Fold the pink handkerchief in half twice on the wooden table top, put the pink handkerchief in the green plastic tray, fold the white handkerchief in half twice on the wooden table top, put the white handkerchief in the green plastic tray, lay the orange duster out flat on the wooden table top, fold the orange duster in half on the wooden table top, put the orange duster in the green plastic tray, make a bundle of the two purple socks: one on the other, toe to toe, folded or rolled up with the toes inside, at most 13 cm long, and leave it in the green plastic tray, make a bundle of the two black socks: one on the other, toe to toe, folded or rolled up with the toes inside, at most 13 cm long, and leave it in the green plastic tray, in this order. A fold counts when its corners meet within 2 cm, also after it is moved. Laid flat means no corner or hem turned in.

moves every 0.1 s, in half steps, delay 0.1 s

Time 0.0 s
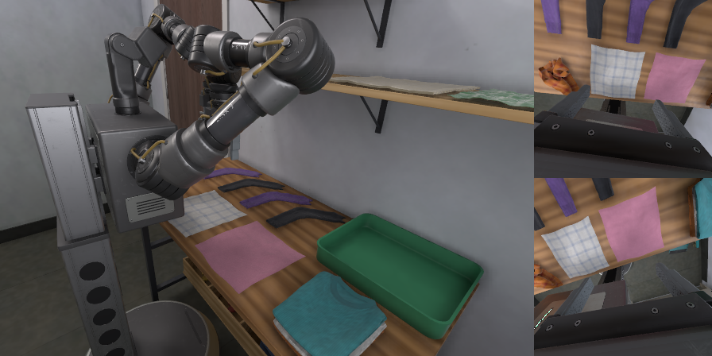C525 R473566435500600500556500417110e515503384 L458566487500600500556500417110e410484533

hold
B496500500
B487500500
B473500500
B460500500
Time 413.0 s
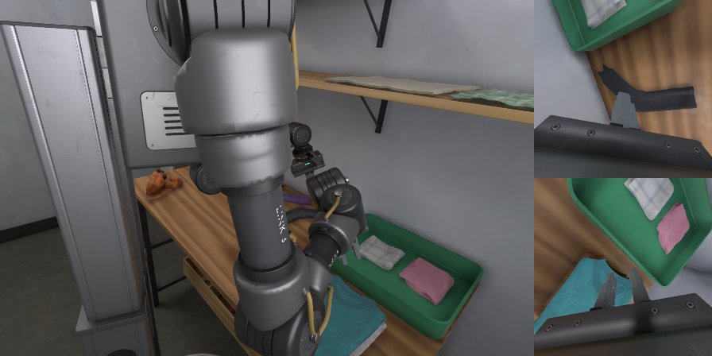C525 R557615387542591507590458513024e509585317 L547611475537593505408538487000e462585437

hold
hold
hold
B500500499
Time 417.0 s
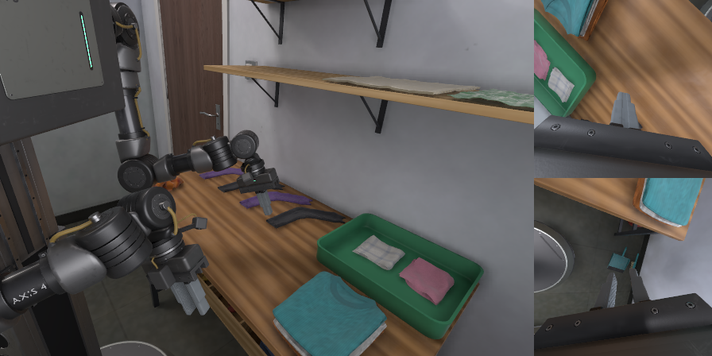C525 R473615347540591485585457469024e399584307 L506611432535593487413537532000e413585436

B497500557
B496500564
L500500502 B496500569
R498498502500498500500 B495500575
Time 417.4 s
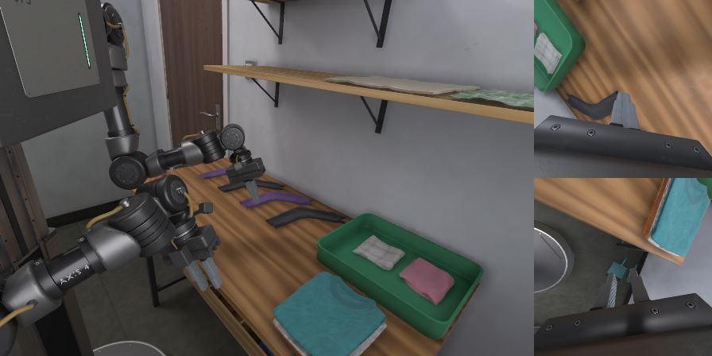C525 R477615364542591492589458483024e411584312 L496612453537593493409537518000e403585441

B495500579
B495500582
L498500500 B495500584
B495500586
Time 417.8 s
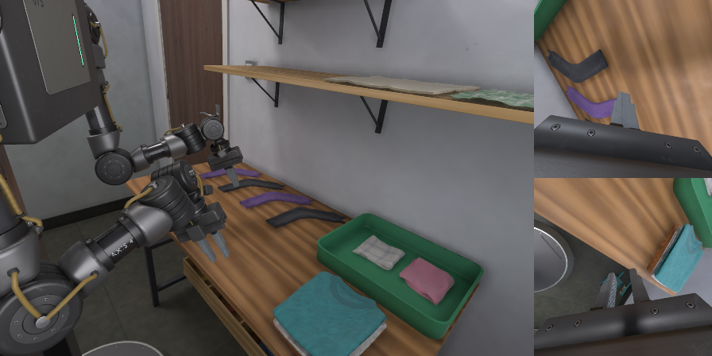C525 R478615388542591501590458504024e424585322 L476611478537593501407537497000e389585446

R500500500 B495500586
B495500585
B495500584
B495500581
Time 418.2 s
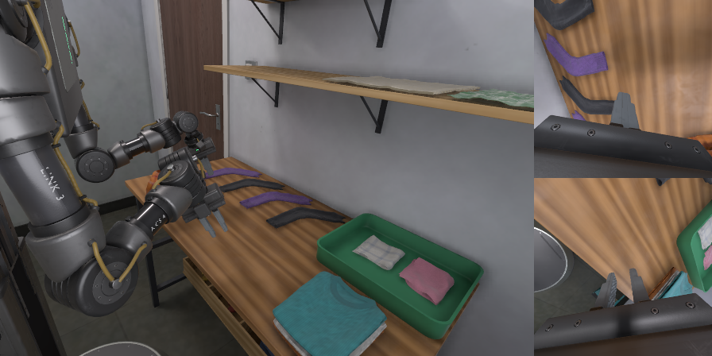C525 R472615413541591512587458526024e437585336 L448612500536593510411537474000e372585447

B495500578
B495500573
B496500567
B496500561
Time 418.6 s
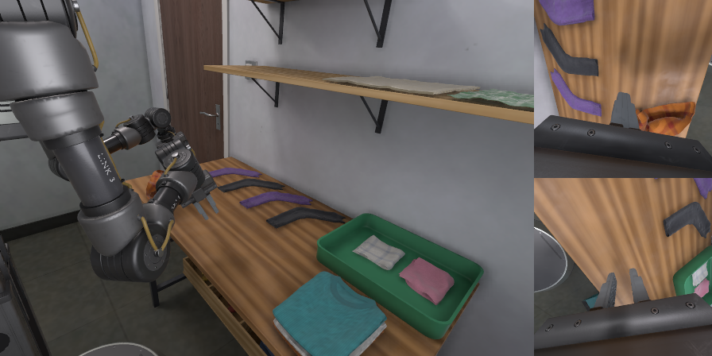C525 R462615434537591521579458545024e445585351 L419612514533593518419537455000e356585445

L502500500 B497500553
R502500498 B497500546
L502498500 B498500537
B498500529
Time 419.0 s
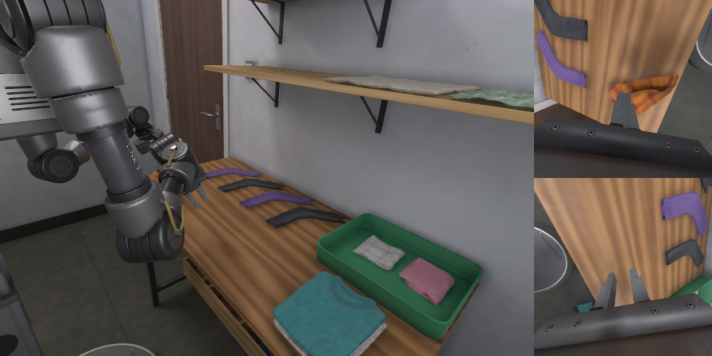C525 R452615447533591526571458557024e449585363 L397612519529593523427538442000e346585442

R500500498 B499500520
L502500498 B499500511
R502500498500502500500
hold
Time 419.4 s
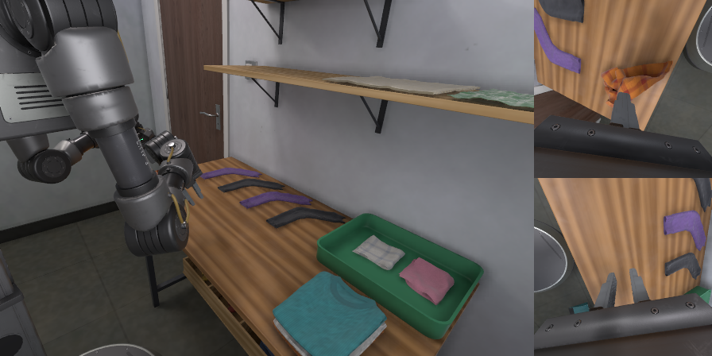C525 R448615452532591528567458561024e450585368 L388611521528593525431537438000e342585440

L502500500
hold
hold
hold
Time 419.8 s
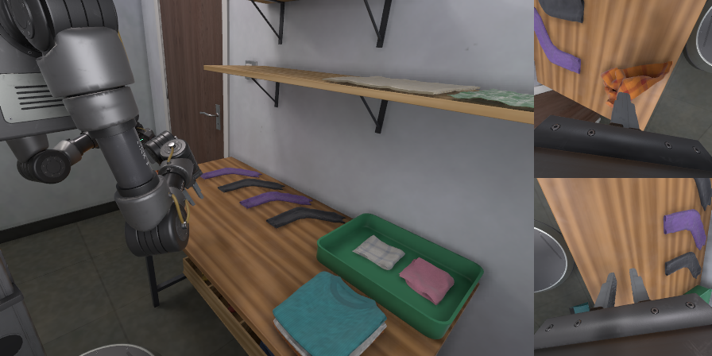C525 R448615452532591528567458561024e450585368 L389611521528593525431537438000e342585440

L499506490498504502510
L497514480498510504512
L498524468495516508500
L496528462493520510510
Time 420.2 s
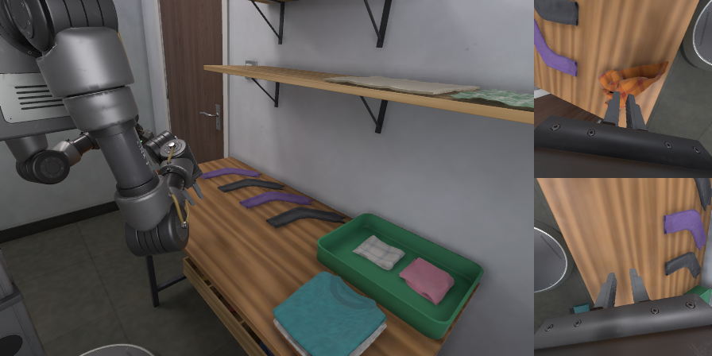C525 R448615452532591528567458561024e450585368 L388613518527593523428536441012e342585439

L495534454493522510500
L495536450493524510507
L495536452493524512500
L495532458493522510505
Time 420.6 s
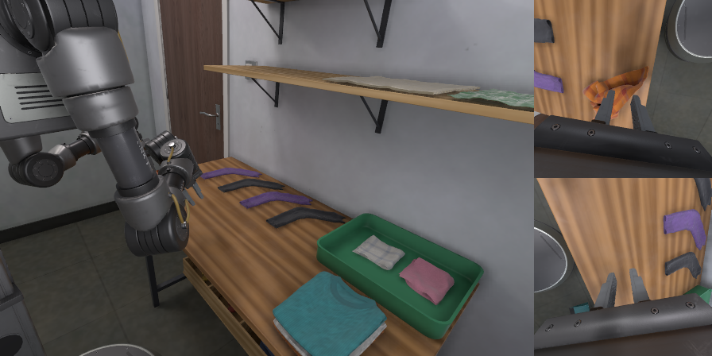C525 R448615452532591528567458561024e450585368 L387621508523596514416526453029e340585433

L494526466494518508500
L498520472496514506500
L499510484
L498504494498502502500
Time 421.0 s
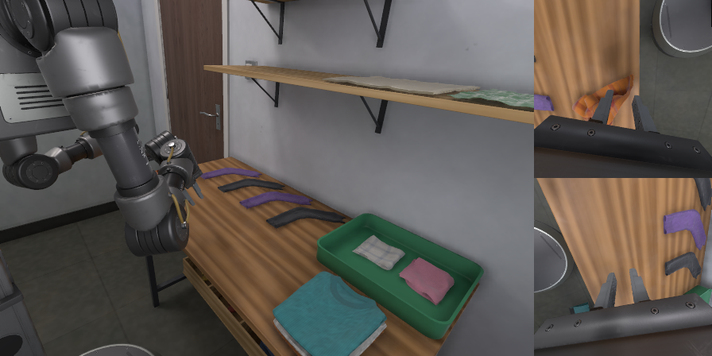C525 R448615452532591528567458561024e450585368 L387625502519598509410521461034e339586431

hold
hold
hold
L502506496500496502500
L505512492498494504496
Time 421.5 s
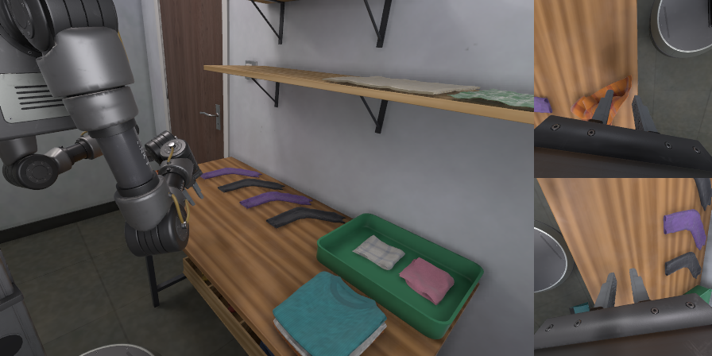C525 R448615452532591528567458561024e450585368 L387625502519598508410521461034e339586431

L505518488498490506500
L505520488495488508494
L503528486495486510500
L505530488495484510500
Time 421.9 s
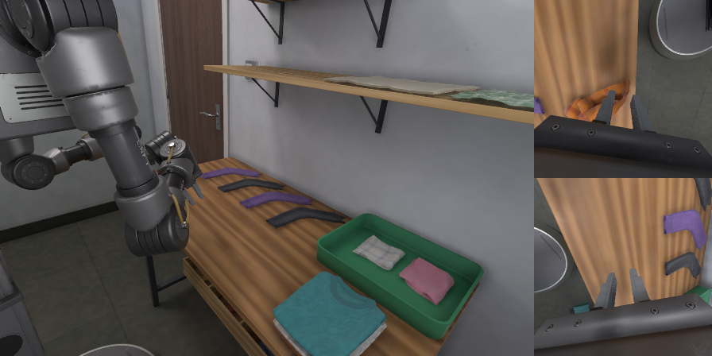C525 R448615452532591528567458561024e450585368 L388629500515599507412516455028e334586434

L503536490495484510500
L502536494495486508500
L500538498496490506500
L502536500496494504497
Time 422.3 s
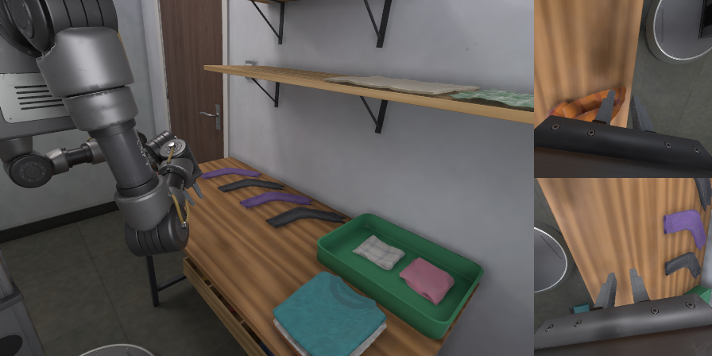C525 R448615452532591528567458561024e450585368 L388635498507600505417509445028e331586439

L502530500
L502526498498498502500
L498522498
L498520500
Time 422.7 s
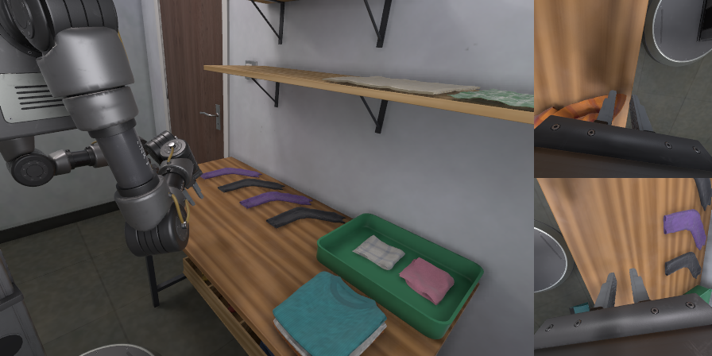C525 R448615452532591528567458561024e450585368 L388642498505600503418506443025e331586441

hold
L500504500
hold
hold
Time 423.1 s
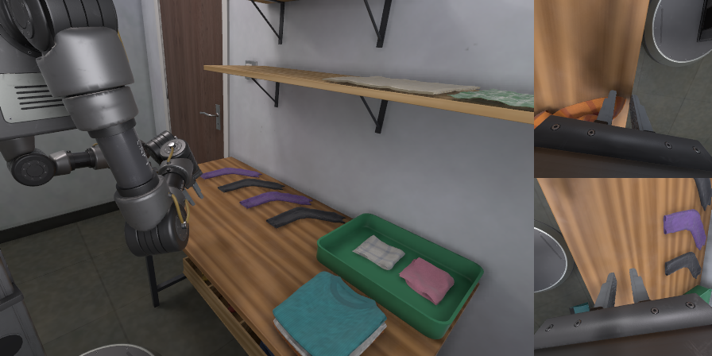C525 R448615452532591528567458561024e450585368 L388645498505600503418505442025e331586441

hold
hold
hold
hold
L500500500500498500475
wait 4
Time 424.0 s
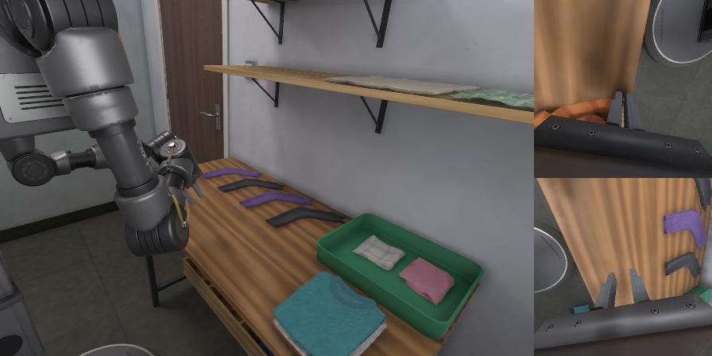C525 R448615452532591528567458561024e450585368 L388645498505600503419505442002e331586441

hold
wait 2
L507472510508492493500
L515444523519484485500
L518434527525478480500
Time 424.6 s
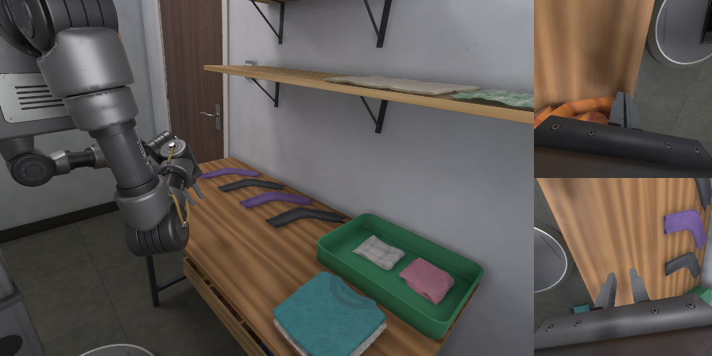C525 R448615452532591528567458561024e450585368 L389641499508599507421510439002e330586441

L518442525523478479500
L519450521515474479500
L519458519507470480500
L521464515505466480500
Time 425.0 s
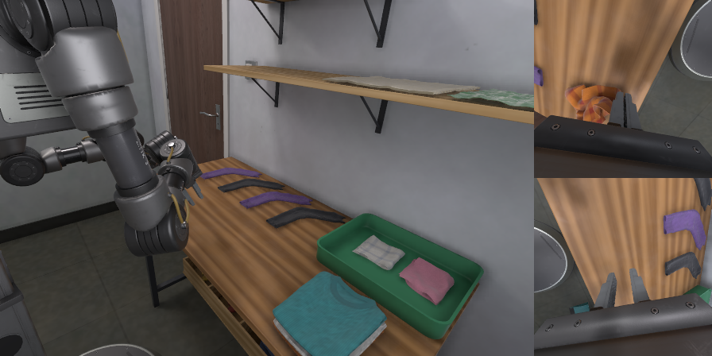C525 R448615452532591528567458561024e450585368 L393630504519596522435529430002e324587442

L519466515505466482500
L517470515503468482500
L517472517503468480500
L517476515503466480500
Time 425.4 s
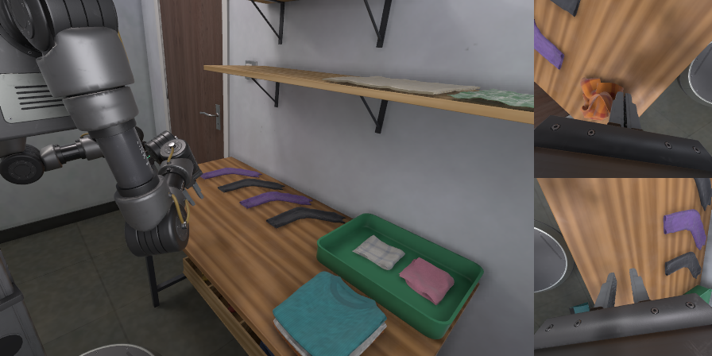C525 R448615452532591528567458561024e450585368 L397623507525592530458538418002e322586445

L515476515503466482500
L515476513503466482500
L515476511503468482500
L513476513503466480500
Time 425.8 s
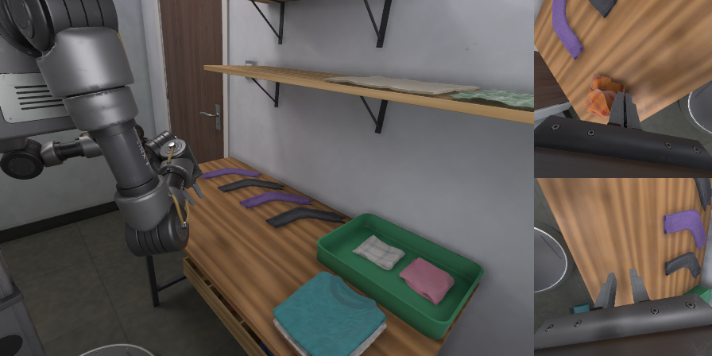C525 R448615452532591528567458561024e450585368 L400618510528588539483544412002e318585452

L511476511501468480500
L509478509497468480500
L512478507493468480500
L512478507493468480500e515496517
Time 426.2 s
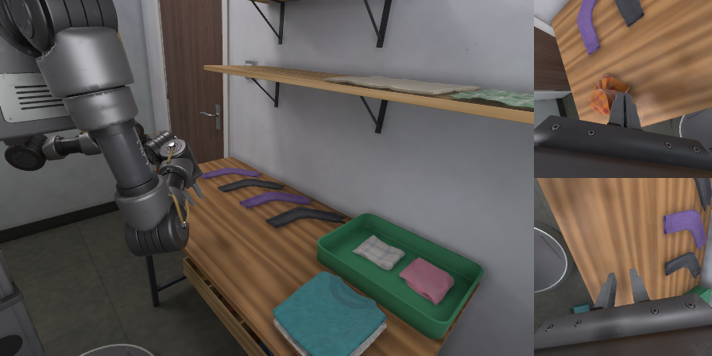C525 R448615452532591528567458561024e450585368 L402614512531584545510544411002e315583463

L512478507493468480500e515494523
L512480505493470480500
L512480507493470480500
L510480505493470480500
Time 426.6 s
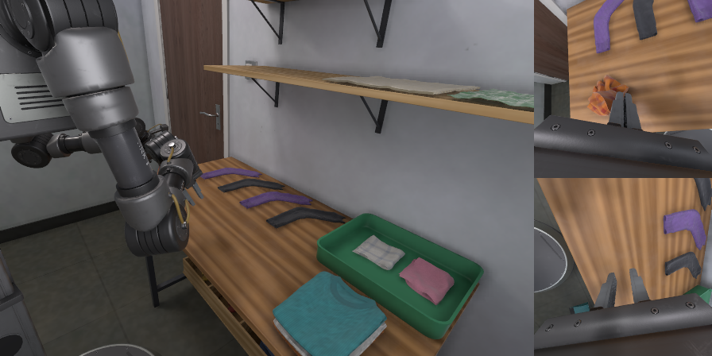C525 R448615452532591528567458561024e450585368 L405609514533581548538535415002e318581468

L510480505493468480500
L512480503493468480500
L512480503493468480500
L512480503493470480500
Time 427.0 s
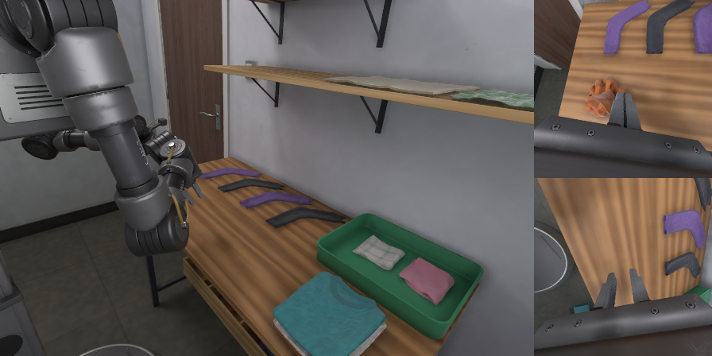C525 R448615452532591528567458561024e450585368 L407605514533579552558526423002e320578476

L512480501493470480500
L512480499493468480500
L510480501493468480500e530428594
L510480501491470479500e527430576
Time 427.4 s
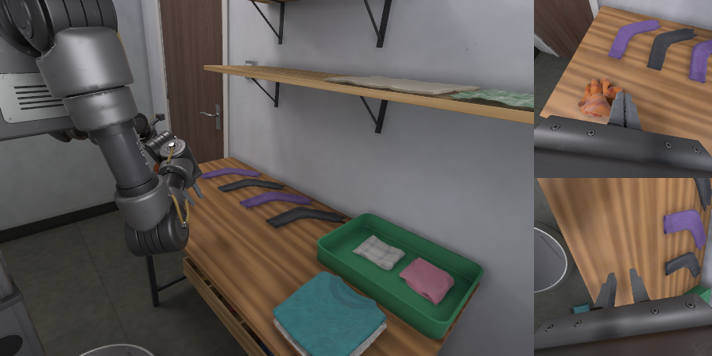C525 R448615452532591528567458560024e450584367 L409601515533576557578511439002e327564497

L508478499491470479500e528436566
L508476499491470477500e527442554
L508476499489470477500e518454537
L508476497489472477500e512466525
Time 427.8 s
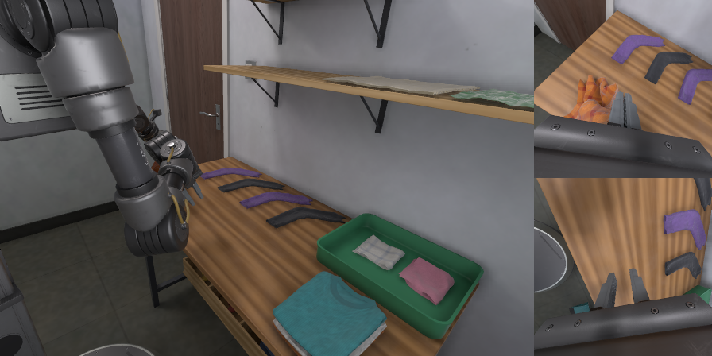C525 R448615452532591528567458561024e450585368 L411597515532574559589498454002e331554507

L508474497490472475500e511470523
L510474497490472475500e511470521
L510476495488472475500e517470519
L512474495490472475500e525464520
